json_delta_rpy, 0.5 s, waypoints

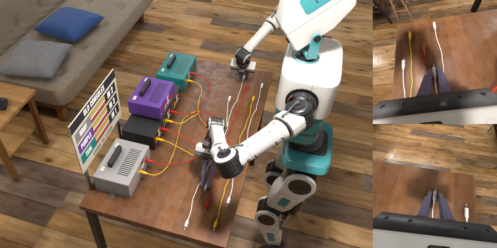R 353 -439 20, 0 -50 -87, -100 0 0, 22. L 352 339 21, -1 50 -87, 100 1 0, 18. Base. Camera 115 1309 1343, 23 -68 -70, -95 -31 -1

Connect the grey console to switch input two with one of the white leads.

{"right": {"position": {"x": 0.0, "y": 0.0, "z": -4.0}, "rotation": {"roll": 0.1, "pitch": -0.2, "yaw": 0.1}, "grip": 0.00}, "left": {"position": {"x": 0.0, "y": 0.0, "z": -4.0}, "rotation": {"roll": -0.1, "pitch": -0.1, "yaw": -0.7}, "grip": 0.00}, "base": {"forward": -0.4, "left": -0.1, "turn_left": 0.0}}
